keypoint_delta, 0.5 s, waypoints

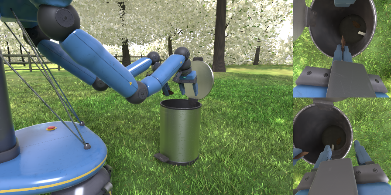R 236 183 989, 29 90 32, 82 -6 -57, 64. L 125 202 1073, 39 91 9, -66 35 -66, 6. Camera 610, 0 21 98, 100 0 0

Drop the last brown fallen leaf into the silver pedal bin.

R548468438500500500500500500 L550519492501500497507496503
